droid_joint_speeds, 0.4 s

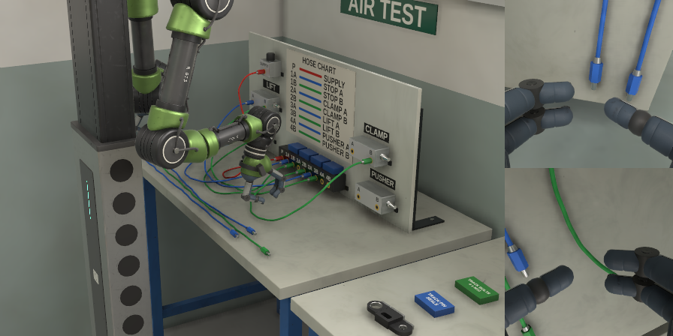R joints -15 -28 122 5 -112 18, 292 -170 936, 36 -2 -93, 93 -3 36, 24, tips 0 -21 130, 12 20 130, -12 20 130. L joints 62 2 94 -31 -106 -66, 229 589 926, 14 8 -99, -99 0 -14, 24, tips 0 21 129, 12 -20 130, -12 -20 130. Torso joints 791. Base. Camera -677 -1897 1776, 44 83 -35, 88 -47 -1

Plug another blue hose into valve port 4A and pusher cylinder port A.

[-0.13, -0.01, -0.21, -0.02, -0.05, -0.04, 0.81, 0.000, 0.000, 0.000, 0.000, 0.000, 0.000, 0.000, 0.000, 0.000, 0.00, 0.00, 0.00, 0.00, 0.00, 0.00, 0.81, 0.000, 0.000, 0.000, 0.000, 0.000, 0.000, 0.000, 0.000, 0.000, 0.000, 0.000, 0.001, 0.000]
